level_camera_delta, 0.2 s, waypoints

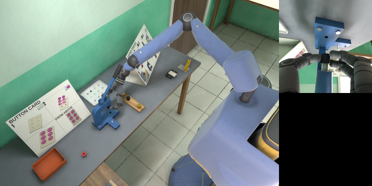R -240 1145 799, -42 62 -66, 84 0 -54, 23, tips 0 -25 159, 15 20 160, -15 21 161. Camera 1238, -2 78 63, 100 3 0

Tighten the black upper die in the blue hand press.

R501500500500500500499t500498499i500496500m500501499
